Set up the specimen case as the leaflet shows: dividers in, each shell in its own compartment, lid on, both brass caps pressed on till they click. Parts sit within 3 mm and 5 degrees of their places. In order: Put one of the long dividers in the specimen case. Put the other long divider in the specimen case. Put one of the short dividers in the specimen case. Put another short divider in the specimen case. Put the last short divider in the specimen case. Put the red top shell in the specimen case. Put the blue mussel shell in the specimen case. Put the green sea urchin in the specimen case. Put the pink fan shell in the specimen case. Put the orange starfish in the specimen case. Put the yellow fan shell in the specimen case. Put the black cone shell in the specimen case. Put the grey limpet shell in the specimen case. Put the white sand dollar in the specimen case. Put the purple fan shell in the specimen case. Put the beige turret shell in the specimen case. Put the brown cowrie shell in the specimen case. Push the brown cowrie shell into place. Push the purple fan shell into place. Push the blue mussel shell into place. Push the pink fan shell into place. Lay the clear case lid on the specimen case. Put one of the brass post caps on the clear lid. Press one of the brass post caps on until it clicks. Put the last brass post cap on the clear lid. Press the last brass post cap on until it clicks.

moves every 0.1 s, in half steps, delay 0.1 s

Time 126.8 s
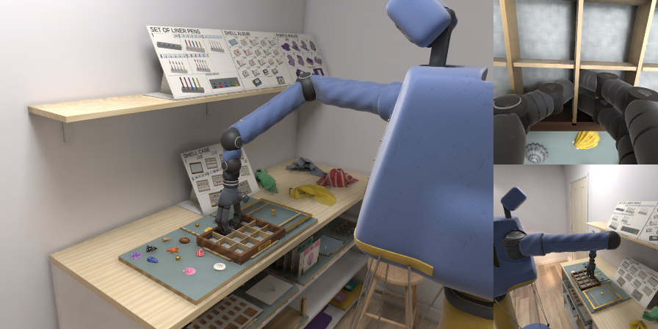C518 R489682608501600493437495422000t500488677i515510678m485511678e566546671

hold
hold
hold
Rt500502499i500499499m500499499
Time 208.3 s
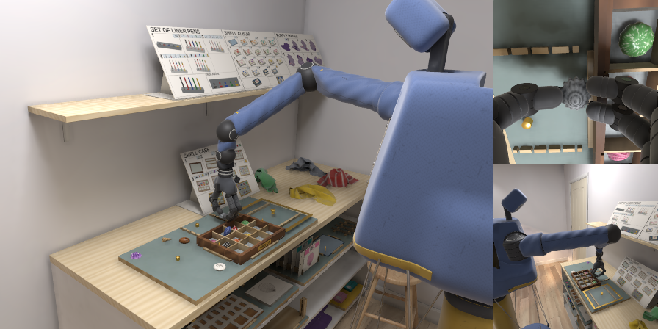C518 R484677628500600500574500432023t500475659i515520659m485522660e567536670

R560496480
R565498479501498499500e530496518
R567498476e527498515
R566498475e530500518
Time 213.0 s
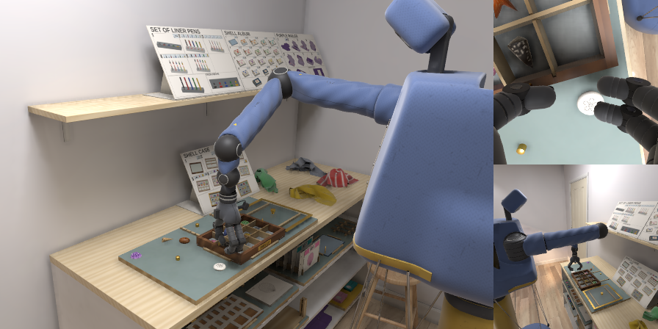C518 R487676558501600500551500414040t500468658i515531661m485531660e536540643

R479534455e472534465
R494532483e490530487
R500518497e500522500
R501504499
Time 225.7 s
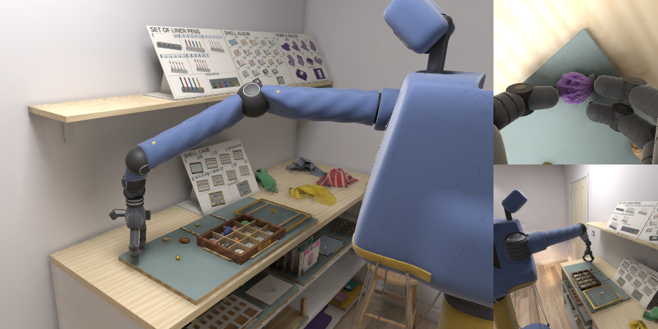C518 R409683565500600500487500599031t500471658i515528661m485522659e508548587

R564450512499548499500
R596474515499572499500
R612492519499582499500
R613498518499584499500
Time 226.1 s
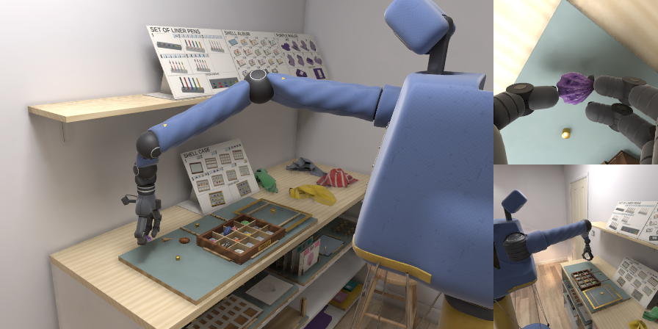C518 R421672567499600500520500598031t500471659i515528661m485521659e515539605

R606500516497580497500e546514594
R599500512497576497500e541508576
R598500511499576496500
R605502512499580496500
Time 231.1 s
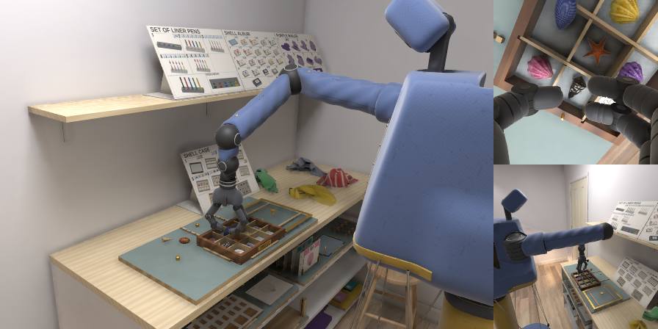C518 R485671584501600505599500488023t500475659i515521660m485521660e546537653

R422494509506412506500t500505499i500497499m500497499e472474465
R422498509506412506500t500501501i500501501m500502501
R421496510506412506500m500502501
R421498510504412507500i500502501
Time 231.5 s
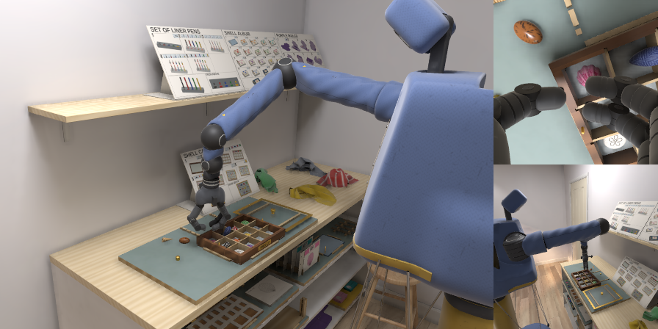C518 R468671587495600507586501552017t500479658i515519659m485518659e540531645

R422498511504412507500
R422496511503412508500e485484478
R422496511500412508500e485486478
R421498510500412508500
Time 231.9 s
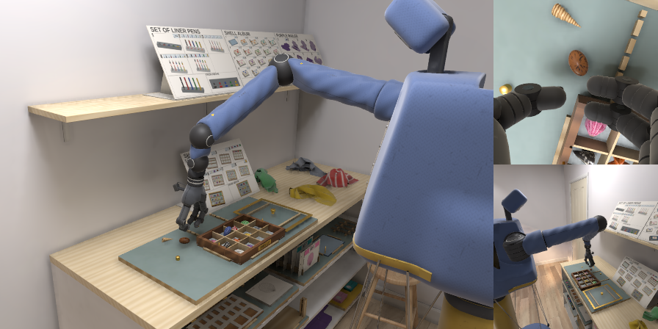C518 R450671589488599503536501593019t500478659i515520660m485520660e536526639

R421500510500412508500
R428512508499420507500
R439534508497432506500
R459546505499454504500
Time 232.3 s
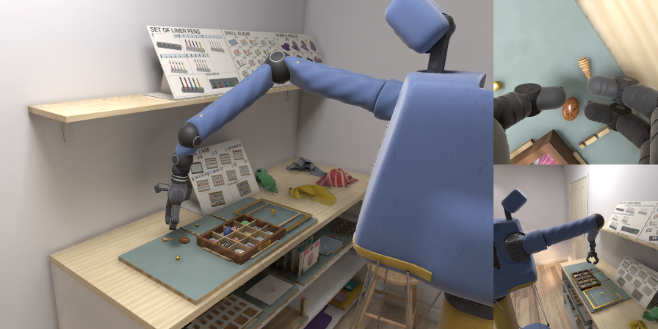C518 R433672592485599493473503596020t500478659i515521660m485520660e531525632

R483540500500478503500
R500524497
R503508500
hold
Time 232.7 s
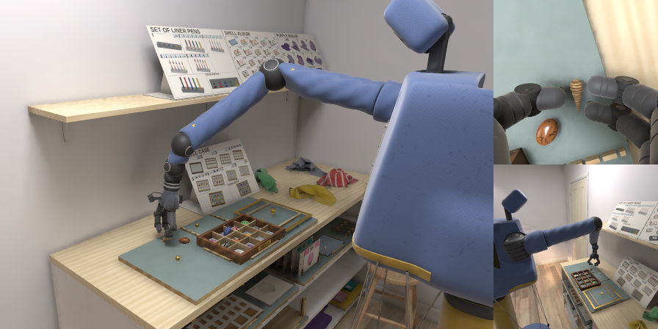C518 R428681592486598489452503588020t500478659i515521660m485520660e527531628

R501498496
hold
hold
R503512497
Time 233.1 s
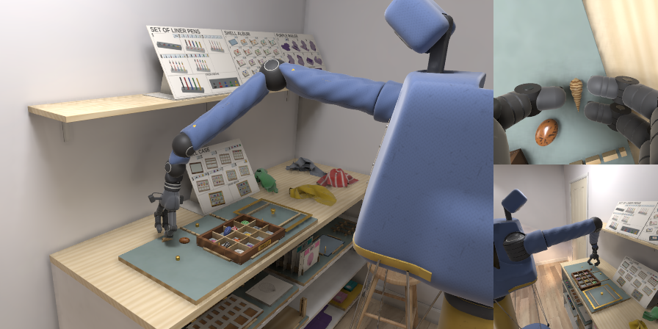C518 R428681592485598489453503588020t500478659i515521660m485520660e528531629

R503526497499500501500
R503530497
R501522499
R500510497
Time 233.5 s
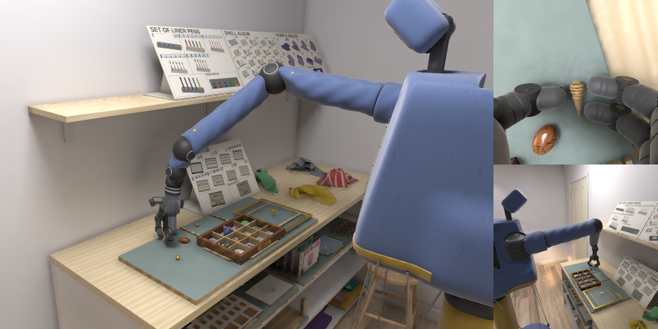C518 R428686592485598488453503588020t500478659i515521660m485520660e527535629

hold
hold
hold
Rt500505500i500495500m500496500
Rm500495500
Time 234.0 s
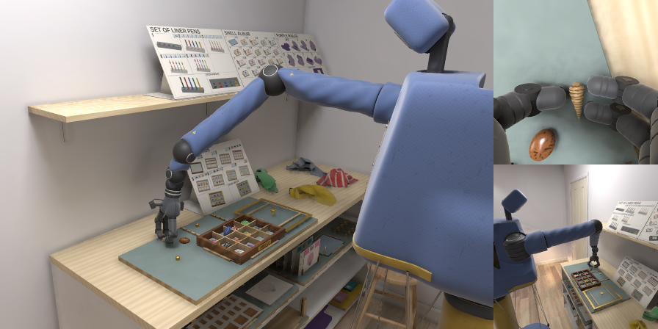C518 R428687592484598488453503588020t500478659i515521660m485520660e527536629

Rt500505500i500495500m500495500
Rt500504500i500495500m500495500
Ri500495500m500495500
Rt500498500i500499500m500498500
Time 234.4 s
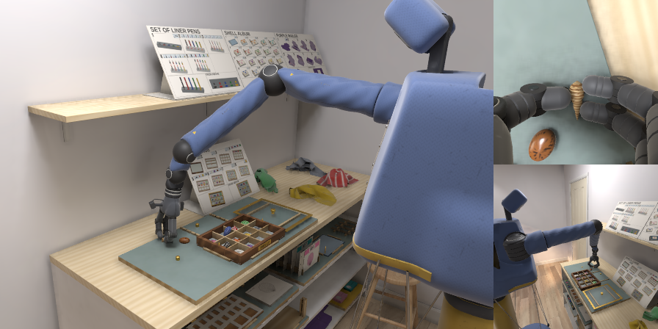C518 R428687592484598488453503588009t500484659i515515661m485515660e527536629

Rt500500499i500498498m500499499
Rt500502498i500497497m500499498
Ri500498498
Rt500503499i500497499m500498499
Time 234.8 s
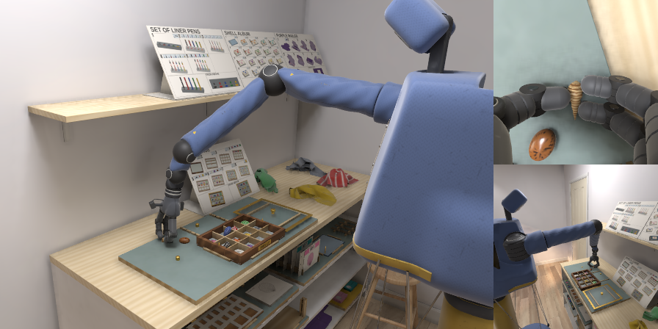C518 R428687592484598488453503588009t500483658i515514660m485514660e527536629

hold
hold
R500490497
R500480497
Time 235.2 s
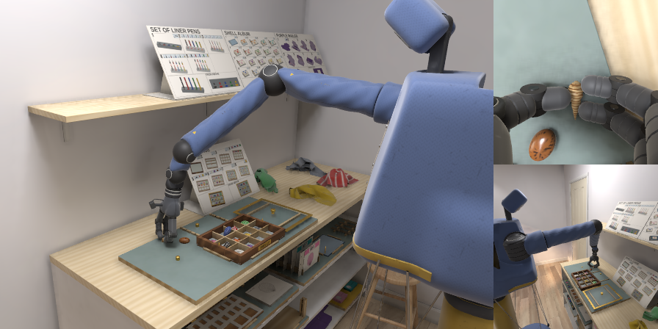C518 R428687592484598488453503588008t500484658i515515661m485514660e527536629

R501462499
R507448498501502499500
R527442501501518499500
R554448505500536500500
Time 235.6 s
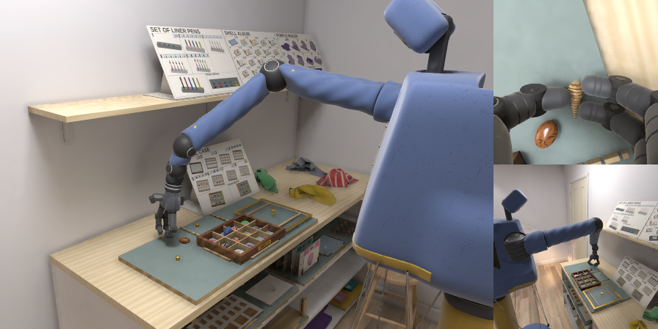C518 R429680593484598489453503588008t500483658i515515661m485514660e528531630

R582466513501556501500
R605486515503570500500
R612498513501576499500
R613500512501578499500e548532563
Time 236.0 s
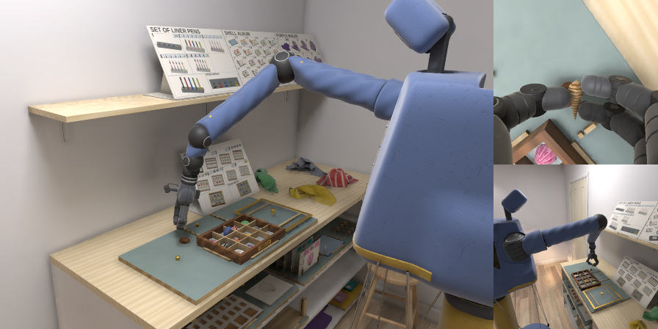C518 R445673595481598497490501600008t500483658i515515661m485514660e539525642

R613500512501578496500e545538557
R612500513501578496500
R611500515501578496500
R612500513501578496500
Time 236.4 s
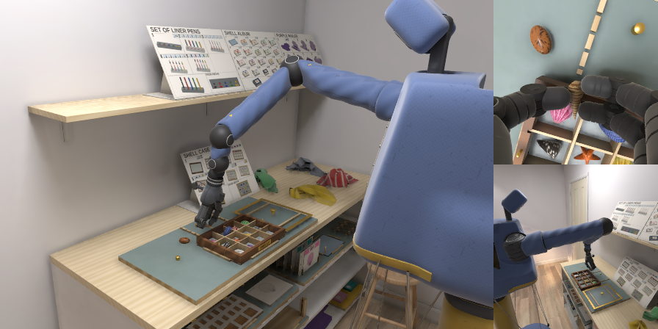C518 R469673599483598508546501589008t500483659i515514661m485514660e549529655

R612500513503578494500e519508518
R613500515503578494500e520508519
R611500515503578494500e524512524
R612500516500578494500i500496498m500498500e530508526
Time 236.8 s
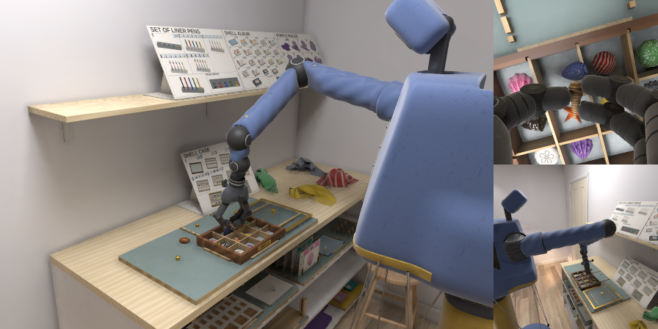C518 R493673603491598517587499549008t500483659i515514661m485514660e555531661

R612500516500578494500e530496521
R611500518500578494500e540498530
R604502516498572493500e546512533
R587504514500562494500
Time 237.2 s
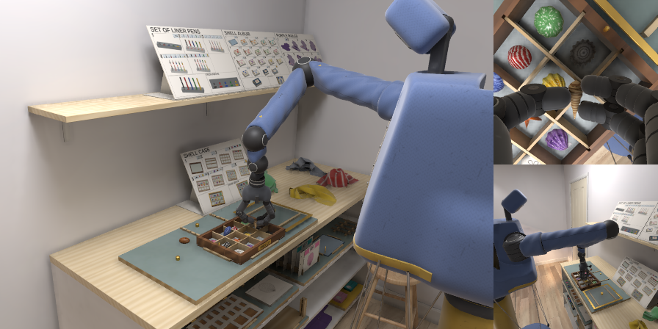C518 R518673607504598518600498493008t500483659i515514661m485513660e564531667

R557514507500540494500
R527520501499520496500
R508516497
R503506497
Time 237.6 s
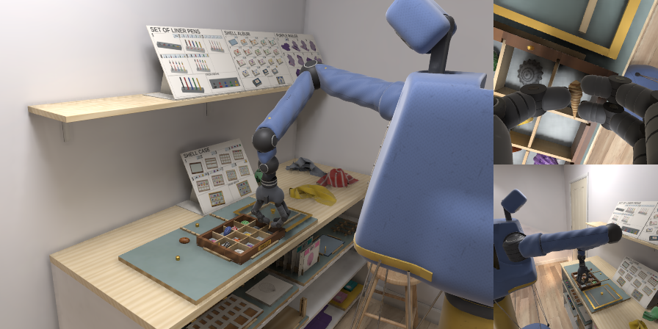C518 R531676609511598515593495462008t500483659i515514661m485513660e570534672

hold
hold
R503498500501512499500
R503500503501526499500
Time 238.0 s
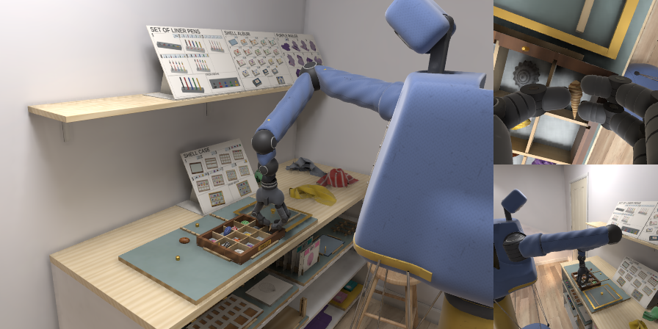C518 R531677609512598515592495462008t500483659i515514661m485513660e570535672

R503504503500540500500
R504506504500548500500e517518511
R503512503500534500500
R503514500500516500500
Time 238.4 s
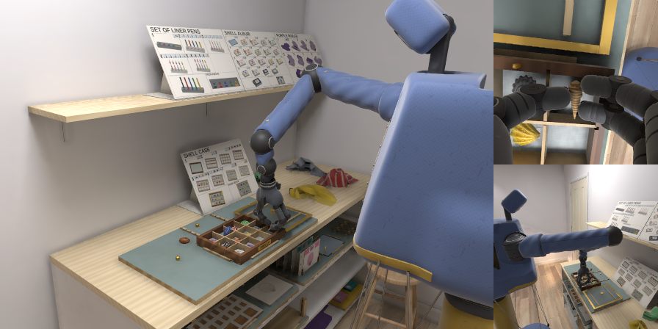C518 R532678611516598511578495438008t500483659i515514661m485513660e572538674

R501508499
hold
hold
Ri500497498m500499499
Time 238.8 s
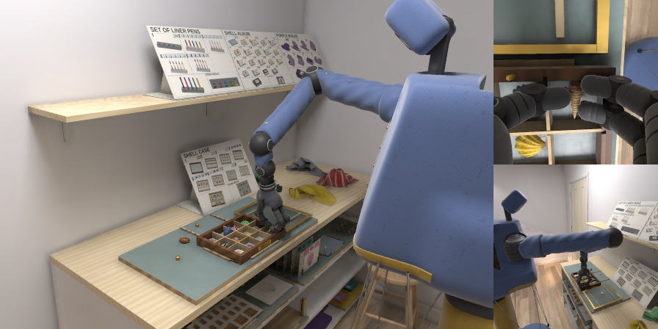C518 R532680611517598510574494433008t500483659i515514661m485513660e573540674

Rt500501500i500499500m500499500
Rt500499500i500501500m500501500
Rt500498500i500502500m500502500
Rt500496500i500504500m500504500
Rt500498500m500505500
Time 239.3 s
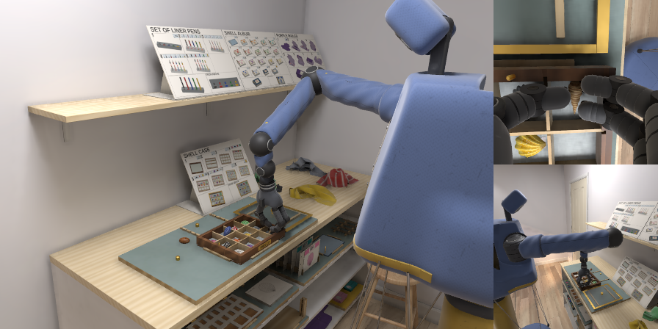C518 R532680611517598510574494433009t500483659i515515661m485514660e573540674

Rt500499500
hold
hold
Rm500502501
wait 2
R500488497
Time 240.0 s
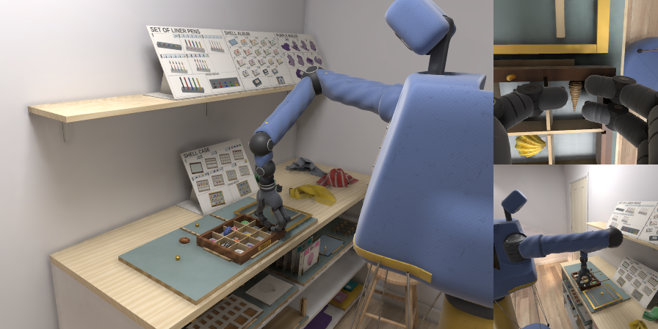C518 R532680611517598510574494433015t500480659i515518661m485518660e573540674

R500474497m500502501
R501458496m500501500
R501448496m500499500
R500452497i500500499m500499499e510466501
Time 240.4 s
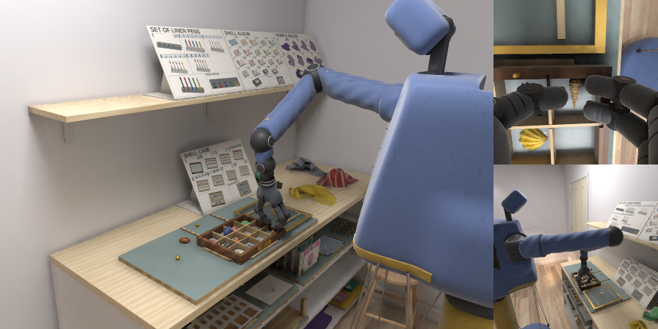C518 R532675611516598510574495433016t500480659i515518661m485519661e574537675

R500466497
R500482497
hold
hold
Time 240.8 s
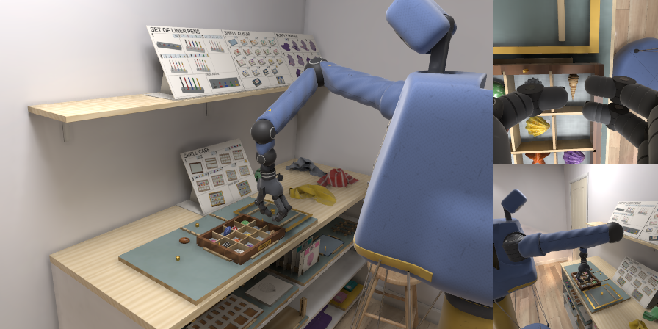C518 R532668611516598510574495433015t500480659i515518660m485518660e575531675

hold
hold
Rt500492508i500508508m500508508
Rt500472518i500530519m500530519
Rt500445520i500550520m500549520
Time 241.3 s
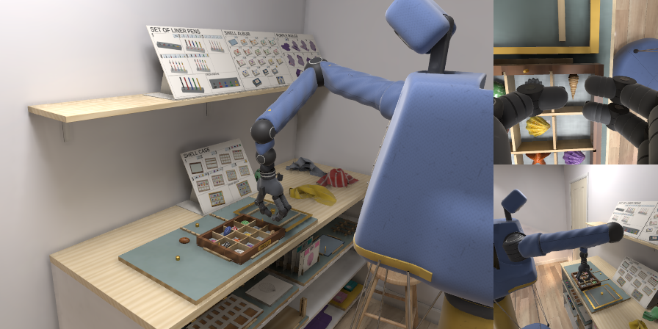C518 R532668611517598510574495433018t500479660i515519661m485520662e575531675

Rt500442511i500557511m500557511
Rt500455500i500540501m500540501
Rt500476496i500523497m500523497
Ri500512497m500512497
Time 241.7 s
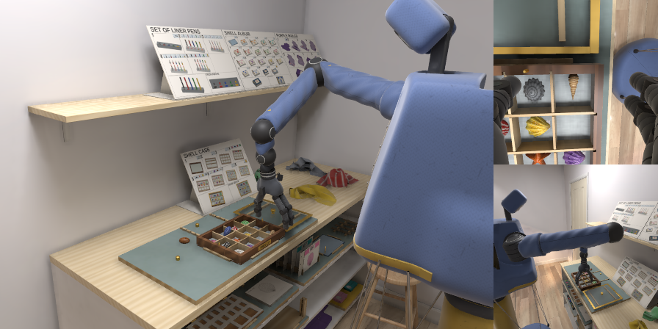C518 R532668611517598510574494433138t500418679i515578681m485578681e575531675

hold
R500498497t500504500i500497499m500498499
R486498495499504501500t500512500i500489500m500489500
R470498491500508503500i500489500m500489500
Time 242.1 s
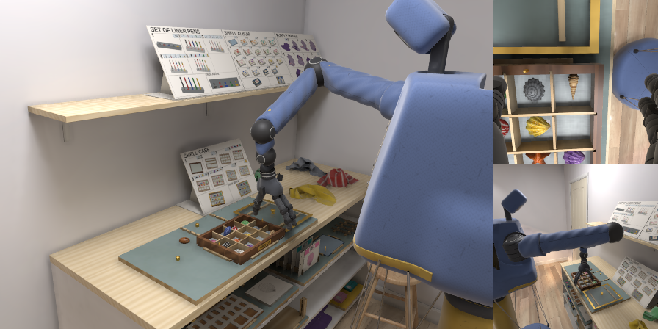C518 R532668611517598510574494433152t500409677i515588678m485588678e575531675

R453498488500514503500t500510499i500489499m500489499
R439500486499518504500t500508499i500489499m500490499
R433500483499520504500t500507500i500489500m500489500
R433500483499518504500t500506500i500488500m500488500
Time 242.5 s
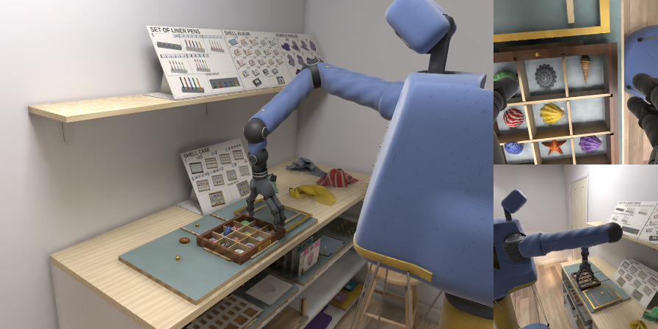C518 R522669609515598508567495426127t500423677i515573678m485573678e571533672

R433500483499518504500t500507500i500487500m500488500e471510484
R433500483497520506500t500507500i500488500m500488500e471506481
R433498483499520507500t500508500i500488500m500488500e473510482
R433498483499518507500t500509500i500488500m500488500
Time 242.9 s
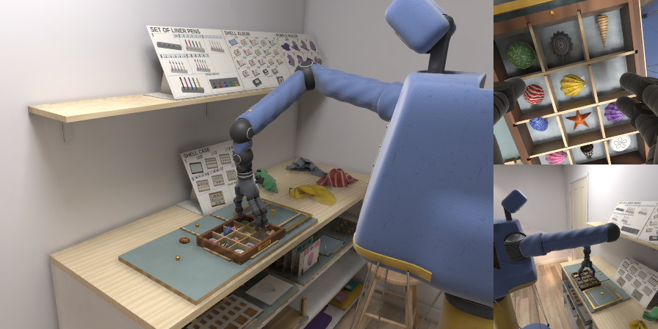C518 R507669606514599504556496417104t500431677i515558678m485559678e564534668

R433500483500518506500t500509500i500488500m500488500
R435502484500518506500t500510500i500488500m500488500
R433500483500520506500t500510500i500488500m500488500
R435498484500520506500t500510500i500488500m500488500
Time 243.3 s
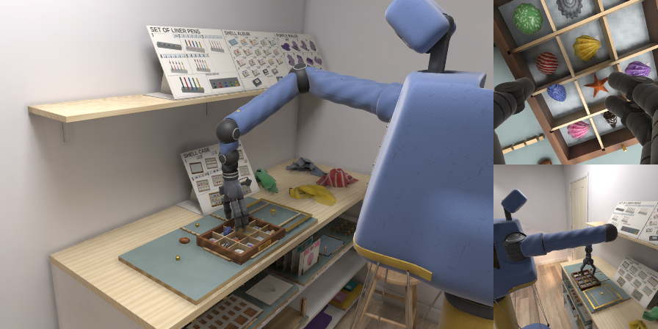C518 R492670602511599502544497410080t500442677i515544678m485545678e557537663

R433498483500518506500t500511500i500488500m500488500
R433500483499518507500t500511500i500489500m500488500e468510472
R433500483499520507500t500512500i500495500m500495500e470514474
R433500483500520506500t500512500i500496500m500495500e470520474
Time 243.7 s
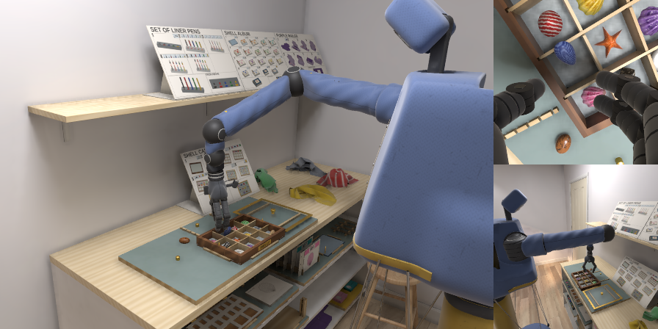C518 R478670599508600500530498405053t500455677i515530678m485531678e550540657

R435500481500518506500t500513500m500498500e465516467
R435500481502518507500t500502499i500497499m500497499e468518469
R433498483502520507500t500507497i500493498m500493498e465516464
R435500484502520507500t500502499i500499500m500499500e467518465
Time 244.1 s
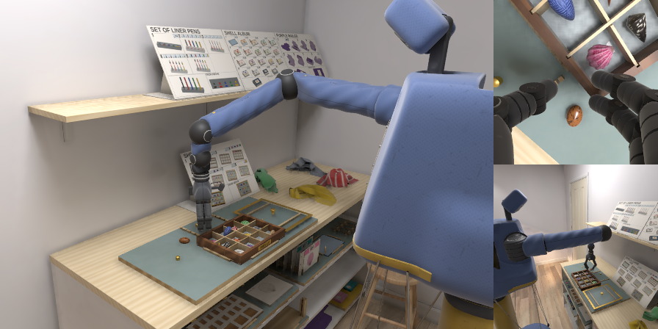C518 R463671596504600499516499401036t500468677i515527678m485527678e543543650

R439504483503518506500t500510498i500496499m500496499
R445508485501516504500t500514497i500493498m500492498
R466522489501510504500t500500501i500503501m500503501
R486522495t500496502
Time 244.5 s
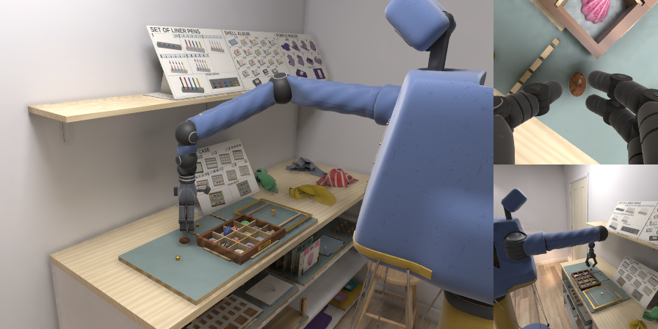C518 R449672593502600500502500400023t500476674i515522676m485522677e535546642

R497514497
hold
hold
hold
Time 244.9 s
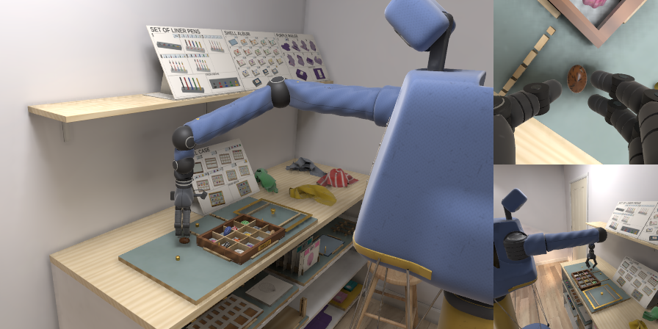C518 R447676593500600500501500400031t500473676i515526678m485526678e534549641

hold
hold
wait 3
R500508497
R499518496
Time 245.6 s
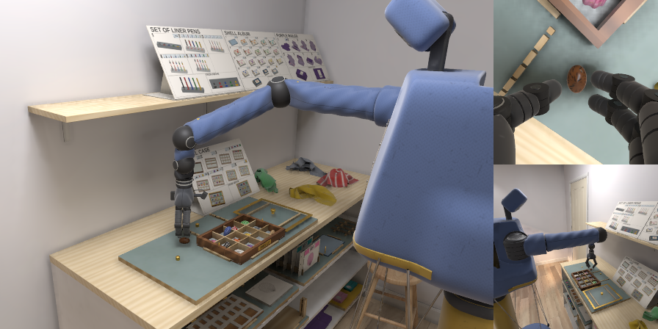C518 R447676593500600500501500400031t500472676i515526678m485526678e534549641

R499530496
R500534497
R500528497
R500514497
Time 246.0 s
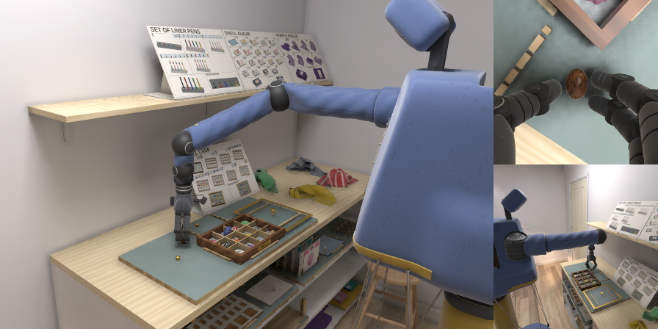C518 R447682593501600500501500400031t500472676i515526678m485526678e533553640

R501506496
hold
R501504499500500500500
hold
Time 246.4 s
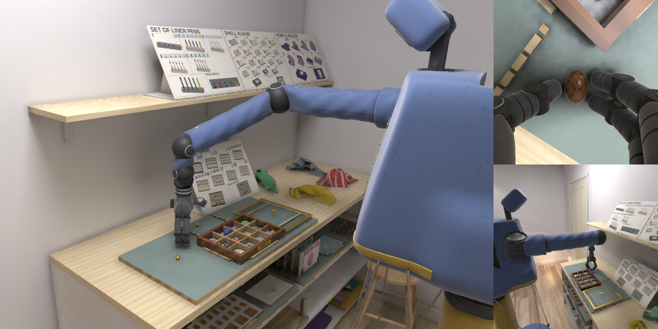C518 R447684592500600500501500400031t500472676i515526678m485526678e533554640

R503502497i500501501
R503500497t500499501
R503496497
Ri500502501
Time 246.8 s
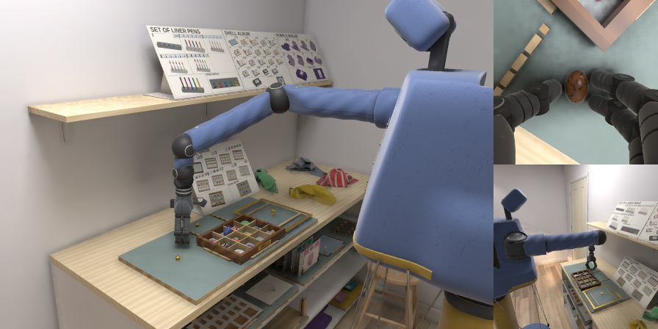C518 R447684593500600500501500400031t500472676i515526678m485526678e533554640

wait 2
Rt500506500i500494500m500491500
Rm500490500
Rt500506500m500495500
Rt500506500i500494500m500495500
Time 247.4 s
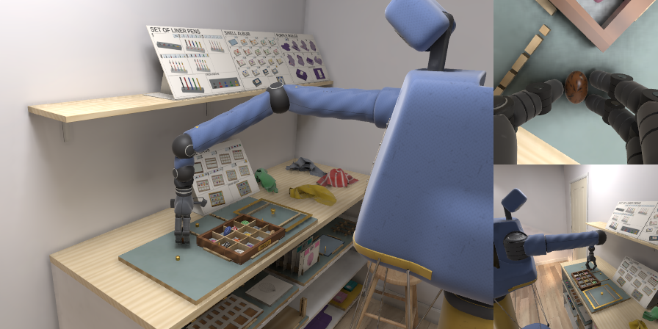C518 R447684592500600500501500400024t500476677i515523679m485521678e534554640

Rt500502499i500498499m500498499
R500498497t500504498i500497498m500496498
Rt500505497i500497498m500495498
Rt500506498i500497499
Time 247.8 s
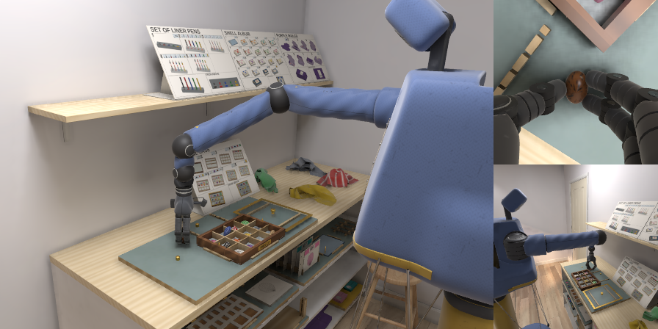C518 R447684593500600500501500400019t500478677i515520678m485519678e533554640

hold
hold
R501490499
R501480499
